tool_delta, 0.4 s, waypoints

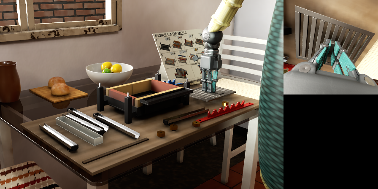R 306 428 1490, 1 100 -1, 74 0 68, 12. Base. Camera 515, 0 30 95, 100 -2 0

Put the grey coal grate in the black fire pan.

R507472384500500500488 B500500500
